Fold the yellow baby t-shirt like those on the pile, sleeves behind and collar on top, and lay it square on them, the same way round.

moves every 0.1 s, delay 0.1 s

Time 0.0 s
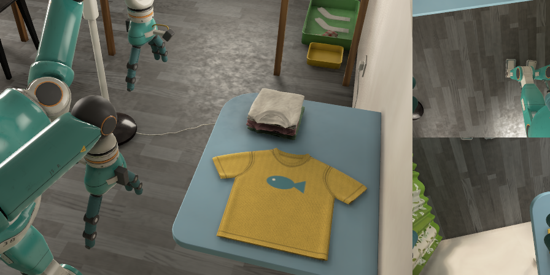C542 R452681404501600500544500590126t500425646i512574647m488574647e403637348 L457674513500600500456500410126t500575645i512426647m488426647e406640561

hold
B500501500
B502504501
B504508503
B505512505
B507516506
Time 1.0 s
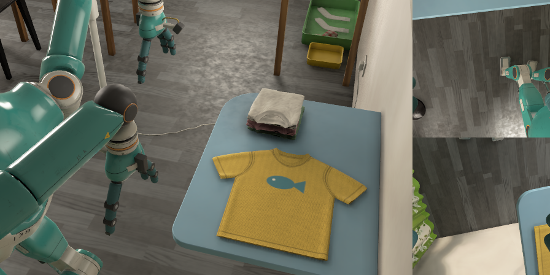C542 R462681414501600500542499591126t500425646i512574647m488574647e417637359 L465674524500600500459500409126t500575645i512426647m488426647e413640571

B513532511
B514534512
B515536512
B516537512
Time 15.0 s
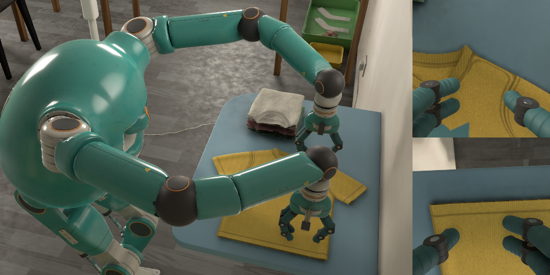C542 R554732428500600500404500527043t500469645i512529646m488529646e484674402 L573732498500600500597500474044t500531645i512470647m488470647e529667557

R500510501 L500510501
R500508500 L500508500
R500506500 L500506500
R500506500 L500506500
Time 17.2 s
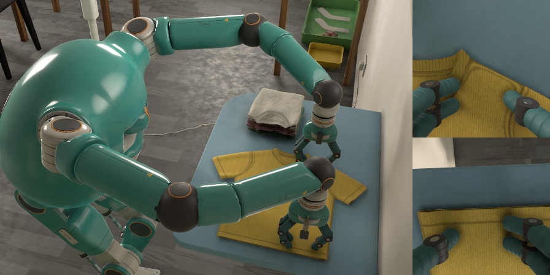C542 R555739428500600500403500526043t500469645i512529646m488529646e485678402 L573739498500600500597500474044t500531645i512470647m488470647e530671557

R500502500t500500501 L500501500
L500503500
hold
R500502500m500501501
Rt500499500i500501501
hold
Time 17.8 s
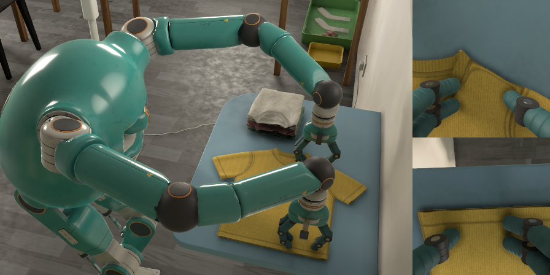C542 R555739428500600500403500526043t500469646i512530647m488530647e485678402 L573740498500600500597500474044t500531645i512471646m488471646e530671557

Rt500504500i500497500m500496500 Lt500496500i500504500m500504500
Rt500505500i500495500m500495500 L501502500t500495500m500505500
Rt500505500i500495500m500495500 Li500505500
Rt500505500i500495500m500495500 Lt500495500i500504500m500505500
Rt500505500i500495500m500495500 L500502500t500495500i500504500m500505500
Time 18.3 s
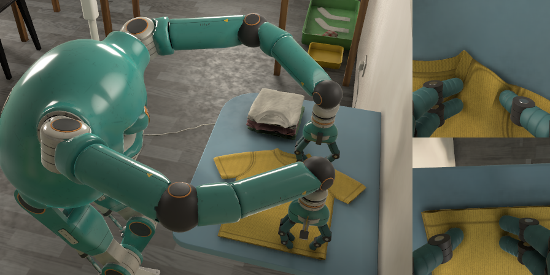C542 R554739429500600500403500526034t500474646i512525647m488525647e485678402 L573740498500600500597500474034t500526645i512475646m488475646e530671557

Rt500505500i500495500m500495500 Lt500495500i500504500
Rt500505500i500495500m500495500 Lt500495500i500504500m500505500
Rt500505500i500495500m500495500 Lt500495500i500504500
Rt500505500i500495500m500495500 Lt500495500i500504500m500504500
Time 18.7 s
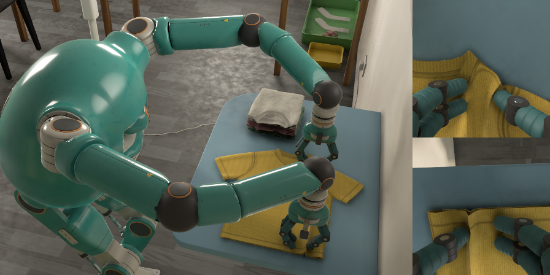C542 R555739429500600500403500526023t500480646i512520647m488520647e485678402 L573740498500600500597500474024t500520645i512479646m488480646e530671557

Rt500505500i500495500m500495500 Lt500495500i500504500m500504500
Rt500505500i500495500m500495500 Lt500495500i500504500m500504500
Rt500505500i500495500m500495500 Lt500495500i500504500m500504500
Rt500505500i500495500m500495500 Lt500495500i500504500m500504500
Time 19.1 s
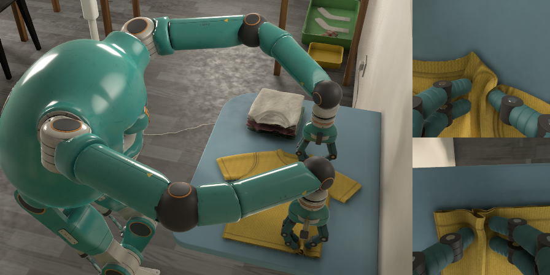C542 R554739429500600500403500526011t500486645i512514647m488514647e485678402 L573740498500600500597500474014t500515645i512483646m488483646e530671557

Rt500505500i500495500m500495500 Lt500495500i500504500m500504500
Rt500505500i500495500m500495500 Lt500495500i500504500m500504500
Rt500505500i500495500m500495500 Lt500495500i500504500m500504500
Rt500506500i500495500m500494500 Lt500495500i500504500m500505500
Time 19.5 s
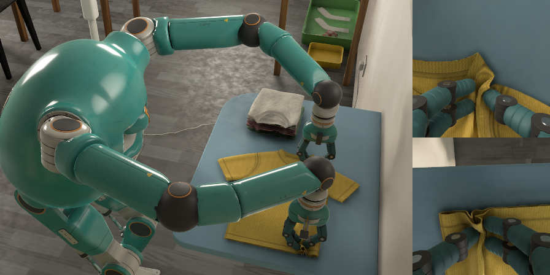C542 R555739429500600500403500526003t500490646i512510647m488510647e485678402 L573740498500600500597500474006t500510646i512487646m488487646e530671557

Rt500506500i500494500m500494500 Lt500494500i500504500m500505500
Rt500501499i500493499m500493499 Lt500494499i500504500m500505500
Ri500492499m500492499 Lt500496499i500505500m500505500
Rt500505498i500497498m500496498 Lt500499499i500505500m500506500
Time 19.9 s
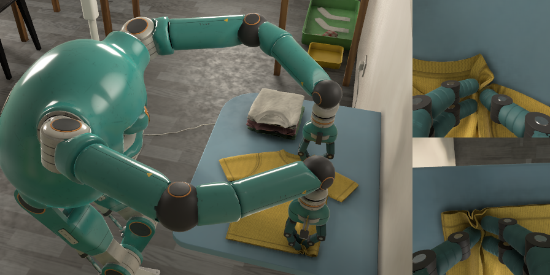C542 R555739429500600500403500526000t500490647i512507648m488507648e485677402 L573739498500600500597500474001t500507646i512489647m488489647e530671557

Rt500515494i500491495m500491495 Li500506500m500507499
Rt500524489i500485492m500485492 Li500507499m500503499
Rt500528484i500480489m500480489 Li500507499
Li500505499
Lt500489495i500508496m500510496
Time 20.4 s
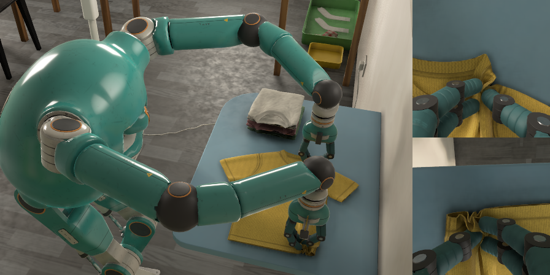C542 R555739429500600500403500526000t500493646i512506647m488506647e485678402 L573739498500600500597500474000t500509646i512493647m488492647e530671557

Ri500481490 Lt500480489i500515492m500516492
Lt500474485i500520489m500521490
Lt500474485
Re500492501 Lm500520490
Re499484502 Lt500476486
Re500480504
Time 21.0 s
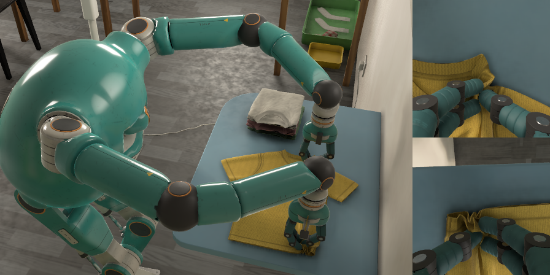C542 R555739429500600500403500526000t500493646i512506647m488506647e485676402 L573739498500600500597500474000t500506645i512494647m488493647e530671557

Re502481506
Re500481506
Re501482507
Re501482508 Le500500500
